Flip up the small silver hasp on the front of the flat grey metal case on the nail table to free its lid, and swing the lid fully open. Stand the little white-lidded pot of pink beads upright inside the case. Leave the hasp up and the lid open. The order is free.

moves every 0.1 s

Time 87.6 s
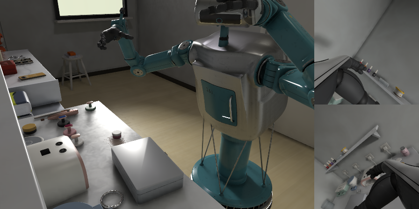C525 R461542490555516418417516447096t515488623i521606624m504606625e476591579 L531508389402512487489522597096t515512623i521394624m504394625e606557376

hold
Lm500502500
Li498500500m500519499
Li496500500m500544485
Li495500500m501556462
Lm502542456
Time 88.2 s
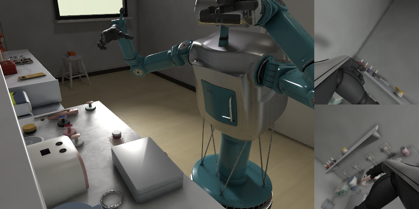C525 R461542490555516418417516447096t515488623i521606624m504606625e476591579 L531508389402512487489522597076t515512623i517395624m505447601e606557376

Li498500500m502519468
hold
Lm500502493
Li499501500m500500495
R502503495501499503500t500506501i500494501m500494500 L498502500495502497500t500494501i499506501
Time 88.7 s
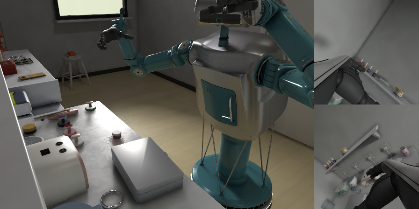C525 R461542490555516418417515447096t515488623i521605624m504606625e476591579 L531508389402512487490523597071t515512623i515396624m506457575e606557376

R506508486503498507500t500511501i500489501m500488500 L496506500488504493500t500489501i500511501
R510512477504496511500t500511501i500488501m500488500 L494511500481507489500t500488501i500514498
R512514473505495514500t500512500i500488500m500488500 L492516501477509487500t500489499i500513493
R513516471505494516500t500502500i500499500m500499500 L492520502475509485500t500489494i500513486
R513516470505494516500t500513501i500493501m500496500 L492523504475509484500t500487486i501512485e530507503
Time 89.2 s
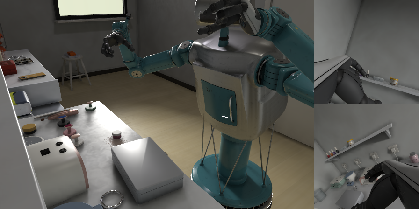C525 R467550477556536425420500440074t515502624i521591626m504592625e473591572 L527517390405531492512558581041t516493621i515418615m506456574e617562376

R513516470504494515500t500503500i500498500m500497500 L492525504475509484500t500489484i501511490e529503505
R513517470504494515500t500504500m500495500 L493528504475510484500t500491488i501510496
R513517470504494516500t500500499i500499499m500496500 L494531504475510484500t501489494i501509499
R514516470504494516500t500507500i500497500m500497500 L495533504475510485500t502490498
R514516471504494515500t501523497i500486499m500492499 L496535504475511485500t501496499
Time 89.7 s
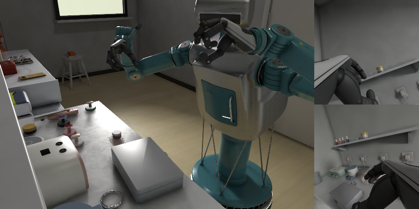C525 R474560461550558435430483431060t515511625i521586626m504586625e471591559 L524534392416553488544580542017t517477607i517432608m506456574e631564379

R514517471504494514500t500499500i500499500m500499500 L497536503475512485500i500502500
R514517471504494514500 L497537502475512486500t500501500
R514517470504494515500i500507500 L498538502474512488500t500497500
R515517470504494515500 L499539502474512489500t500496500
R515517471504494515500 L499540501474513490500t500498499i501502499
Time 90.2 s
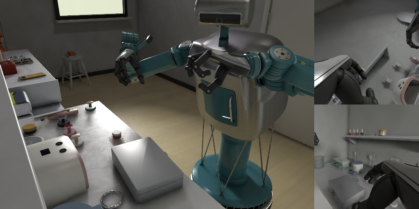C525 R482570445539575446445472421062t515508624i521586625m504586625e470590546 L523555393426563477566575491014t517474607i517433608m506456574e641564383

R515518471504494515500 L498541500473513491500t500496498i501505498m500500497
R515518471503494515500 L498541500473513492500t500500499i500501500m500500499
R515518472503495515500 L498541501472513493500t500499501i499498501m500500501
R516518472504495515500 L497541502472514495500m500500502
R516519472504494515500 L496541501472514496500t500500501
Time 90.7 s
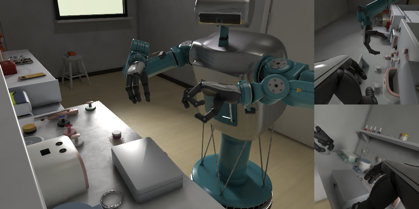C525 R489580430522587456463465414063t515508624i521586625m504586625e472589532 L522577393425556464565549442013t517473607i517433608m506456574e644565384

R516519472503494516500 L496541501472513496500
R516519472503495517500 L496541503471513496500
R516519472503495517500 L496541503471513496500
R515517475503495515500 L497537502474512496500
R512514480502496513500 L498530502479510496500
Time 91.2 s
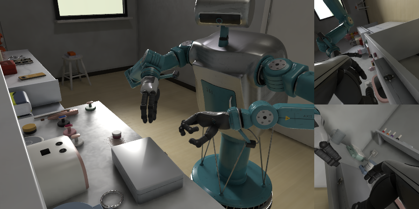C525 R497590416499593462483463409063t515508624i521586625m504586625e476587518 L520597394420541457550508414013t517473607i517433608m506456574e640570382

R508509488501497509500 L500519501487507498500
R504504495 L500508501494503499500
hold
hold
R500502499 L499501500
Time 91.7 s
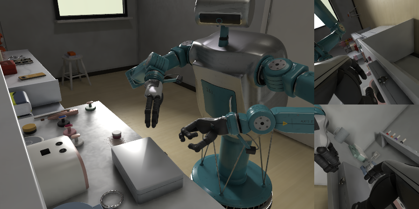C525 R498592413494593463487462408063t515508624i521586625m504586625e478587515 L520600394418539457546500411013t517473607i517433608m506456574e639571382

R501509495 L493508500500500501500
R502516491 L487517500
R502519489 L484522501499500502500e483514495
R502519489 L483522502
R502520488e506506495 L483520501499500502500
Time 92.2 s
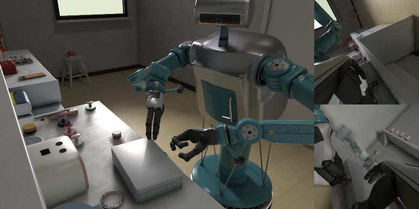C525 R499601408495593463487462408063t515508624i521586625m504586625e480591513 L512610395417536457546500411013t517473607i517433608m506456574e632577380

R503520488 L485519500
R502517492500501500500 L488513499499500501500
R501514496 L490507498
R501510498 L492503497
R500508499 L493501497
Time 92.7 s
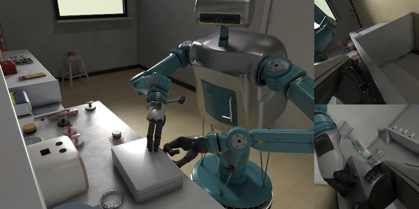C525 R500608405494592462486462409063t515508624i521586625m504586625e483594512 L506615394417535457546500411013t517473607i517433608m506456574e626583380

R500506500 L496501498
hold
L500500499
hold
Lt501497500i501503500
Lt501495500i501505500
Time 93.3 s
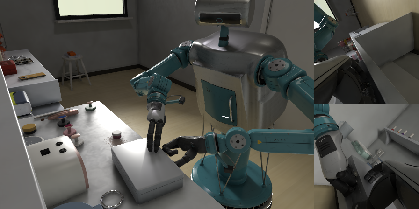C525 R500608405494592461486461409063t515508624i521586625m504587625e483594512 L505615394417535457546500411012t517472607i517433608m506456574e625583379

Rm500499501 Li501505500
Lt500497500i500506500
Li500505500
Lt500499500i501506500
Lt500498500i501506500
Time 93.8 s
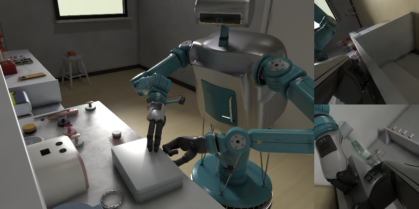C525 R500608405494592461486461409064t515508624i521586625m504587625e483595512 L505615394417535457546500411003t518467607i518442609m506456574e625583379

Lt500497500i500500499
R500505500502500499500m501498501 Lt500500499i500502499
Lt500499498i500504497m500500499
Lt500498498i501506497m500500497
L502500500t500497498
Rm500497501 L504500501m500500497
L506499503t500498499i501504498m500500497
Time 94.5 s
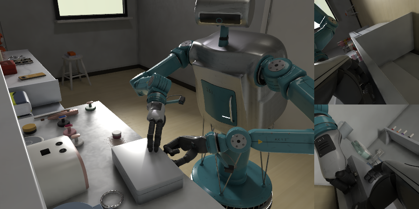C525 R500608405494592461486461409064t515508624i521586625m504587625e483595512 L506615394417535457546500411002t518467606i518442608m506456571e626583380

L507498504m500500497
Rm500496501 L506497503m500500497
L506496503m500500497
L506494503t500499499
R499506500m500496500 L505494503
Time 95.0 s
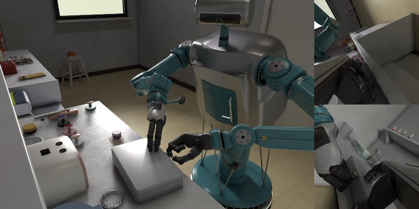C525 R500608405494592461486461409064t515508624i521586625m504587626e483595512 L510613396417535457546500411002t518466606i519442609m506456567e629582380

L503494502
L502494501
Rm500496500
L499499500
Rm500495500 Lt500498499i500502499
Lm500499499
hold
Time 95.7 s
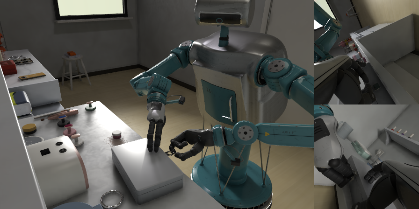C525 R500608405494592461486461409064t515508624i521586625m504587625e483595512 L511611396417535457546500411000t518465606i519445607m506456566e630581380

L500499500t500502500i500497500m500500501
R499504500 L501499500t499509501i498489501m500502504
R499496502 L502499501t499512502i498483501m500500504
R498487505 L503500502t499510500i498484500m500500506
R497479513m500498500 L506503502500500501500t499506500m500500505
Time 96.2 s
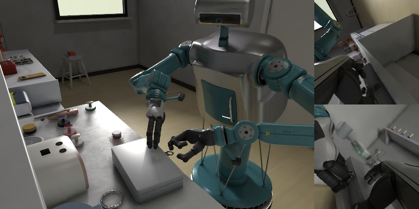C525 R499604407495593463486462409061t515508624i521586625m504582625e482593512 L512610397417534457546500411019t517477606i517429607m506456571e631581380

R495478520501499501500m500503500 L507504504i499497500m500500504
R488484523504496504500 L503508507499500502500
R480490523506492507500m500503500 L496511508t500501500
R475495523508489509500 L489510506499500502500
R472497523508488510500e485480521 L485507504
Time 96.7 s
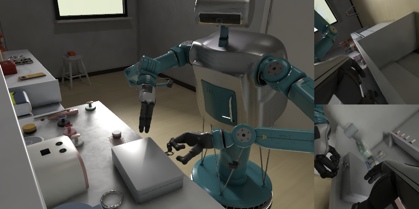C525 R490598419488595470502470405063t515508624i521586625m504586625e475586520 L510614400415531457546500411022t517479606i517427608m506456574e631587382

R471498523509488510500 L484504501
R471499523509488510500 L485501499499500501500
R471499523509487511500 L487497497
R471498523509487511500 L491493496
R471498523508488511500 L495488497
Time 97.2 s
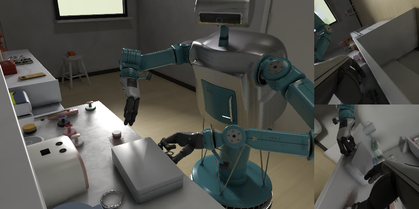C525 R474597432475595481528488405063t515508624i521586625m504586625e470578530 L504613399415529456546500411022t517479606i517427608m506456574e624589381

R473499522508489510500 L498484499
R483500514505493506500 L497476499501500499500
R494499504502497502500 L495467497
R500500500 L490461495501500498500
L485459492501500498500
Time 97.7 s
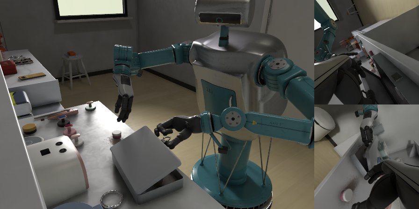C525 R468597437469594484537496407063t515508624i521586625m504586625e468575533 L500597397416532457546500411022t517479606i517427608m506456574e621581378

L480460490501500498500
R500500500 L476464488501500498500
L471468485501500498500
L468472483501500498500
L465478481501500498500
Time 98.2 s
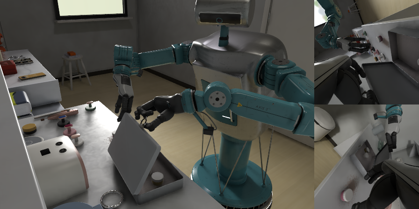C525 R468597437469594484537497407063t515508624i521586625m504586625e468575533 L485579389417536457546500411022t517479606i517427608m506456574e606572376

L463484481501500498500t499500500
L465489482
L469493484
L473495485501499499500
L475494486
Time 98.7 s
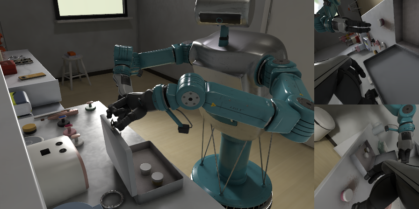C525 R468597437469594484537497407063t515508624i521586625m504586625e468575533 L468574381418539458546500411022t516479606i517427608m506456574e587571379

L478495489500500499500t501500500
L482497491
L486499492
L490501494
L499500499501499499500
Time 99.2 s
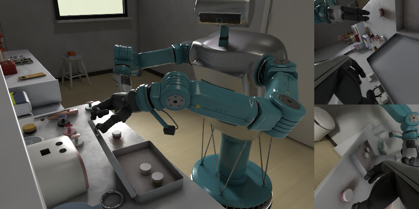C525 R468597437469594484537497407063t515508624i521586625m504586625e468575533 L460574377418540458546500411022t517479606i517427608m506456574e577570383

L510496505502499498500
L523491512503500494500
L530490515504500491500
L521494511504500493500
L508498504502500497500
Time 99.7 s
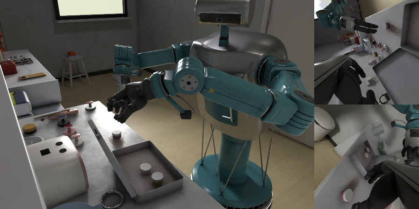C525 R468597437469594484537496407063t515508624i521586625m504586625e468575534 L471570382423550460546500411022t517479606i517427608m506456574e584567380

hold
hold
R498512498t500503500i500497500m500497500 L519501492504500493500
R495525495t500505500i500495500m500495500 L539503484507500486500e522490493
R494529495t500505500i500495500m500495500 L549503480508500484500e526490493
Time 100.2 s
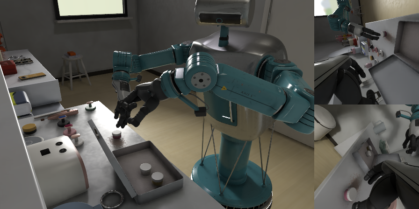C525 R466604436469594484537497407057t515511624i521582625m504582625e469578533 L482572378430562464546500411022t517479606i517427608m506456574e589565378

R495526496t500505500i500495500m500496500 L548503480509500483500e522491495
R497521498t500502500i500498500m500499500 L548503480509500483500e518491496
R499517498t500506500i500496500m500498500 L548504480509501482500e516492498
R499513499t500499500i500499500m500499500 L548504480509500482500e514492499
R500510500t500504500i500497500m500497500 L545503482508500484500e511493499
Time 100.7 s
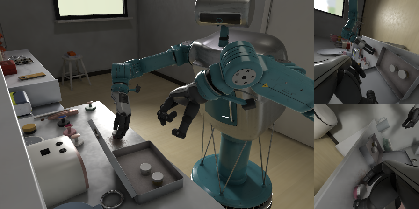C525 R465613435469594484537496407048t515515624i521578625m504579626e470583533 L508574368453585476546500411022t517479606i517427608m506456574e599560376

R500507500t500499500i500501500m500499500 L528503488506500490500
L510502496
Rm500501500 L501500500500500498500
hold
hold
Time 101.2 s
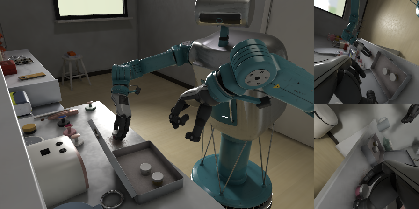C525 R465614435469594484537496407049t515515624i521579625m504579626e470584534 L513575366459588479546500411022t517479606i517427608m506456574e601559376

hold
L500500500
Rt500505500i500495500m500495500
hold
Rt500505500i500495500m500495500
Rt500505500i500495500m500495500
Rt500504500i500495500m500495500
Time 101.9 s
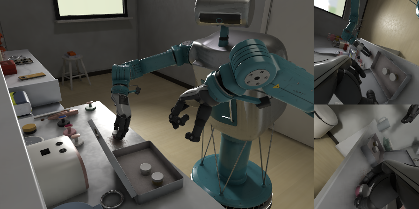C525 R465614435469594484537496407038t515520625i521573625m504573626e470584534 L513575366459588479546500411022t517479606i517427608m506456574e601559376

Rt500504500i500495500m500495500
Rt500504500i500495500m500494500
Rt500505500i500495500m500495500
Rt500502500i500495500m500497500
Rt499500500i500497500m500500499
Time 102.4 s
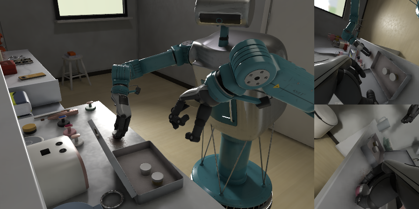C525 R465614435469594484537496407027t516524625i521566626m504567626e470584534 L513575366459588479546500411022t517479606i517427608m506456574e601559376

Rt500505499i500498499m500498499
Rt500510498i500497499m500496499
hold
Ri500496499
R500496500i500495499
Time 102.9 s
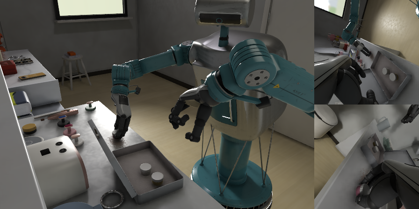C525 R465614435469594484537496407026t515525625i521566625m504567626e470584534 L513575366459588479546500411022t517479606i517427608m506456574e601559376

R500489500m500495498
R500480500
R500471500
R502468497e498480494
R507472492500499500500
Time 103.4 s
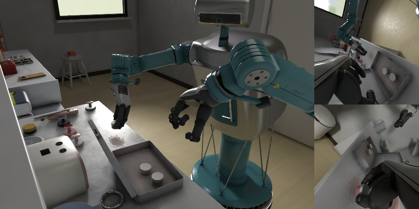C525 R465603434469594484537496407025t515525625i522565625m504566625e469578532 L513575366459588478546500411022t517479606i517427608m506456574e601559376

R513481485
R520490476500498500500
R526496469500497500500
R530500464500497500500
R531502463500497500500
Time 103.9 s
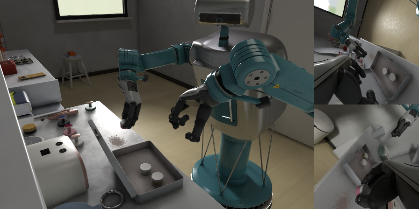C525 R477597421470594483541497409025t515525625i522565625m504566625e474573518 L513575366459588478546500411022t517479606i517427608m506456574e601559376

R531503463500497500500
R531503463499497501500t501510498i499495499
R532502462499496500500t501511497i499494498e523488467
R525501471500497500500t501512497e519484475
R511500486e510492489
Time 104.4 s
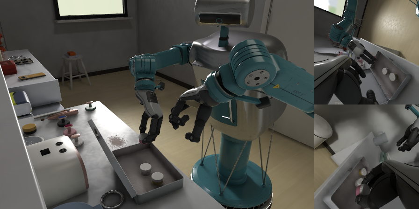C525 R493599402471594482546497412025t516526624i521565625m504566625e485569500 L513575366459588479546500411022t517479606i517427608m506456574e601559376

R502500498t500509498i500495499e501498499
Rt500507498i500496499m501496499
R500500500
R500505500499500500500
R500516500t500508499e497502503
